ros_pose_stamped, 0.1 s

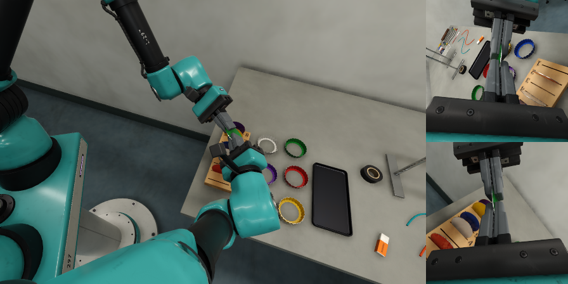R 628 -10 195, 12 98 -19, 64 7 77, 0. L 619 35 199, 40 -88 -25, -64 -7 -77, 0. Camera 480 -264 616, 18 52 -84, 97 -23 6
right_pose: {position: {x: 0.6280, y: -0.0096, z: 0.1954}, orientation: {x: -0.299, y: -0.710, z: -0.614, w: 0.174}}
right_gripper: {position: 0.0001}
left_pose: {position: {x: 0.6194, y: 0.0350, z: 0.1986}, orientation: {x: 0.407, y: -0.679, z: 0.607, w: 0.070}}
left_gripper: {position: 0.0001}

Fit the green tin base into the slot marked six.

right_pose: {position: {x: 0.6279, y: -0.0097, z: 0.1954}, orientation: {x: -0.299, y: -0.710, z: -0.614, w: 0.174}}
right_gripper: {position: 0.0171}
left_pose: {position: {x: 0.6196, y: 0.0350, z: 0.1987}, orientation: {x: 0.408, y: -0.679, z: 0.607, w: 0.070}}
left_gripper: {position: 0.0000}
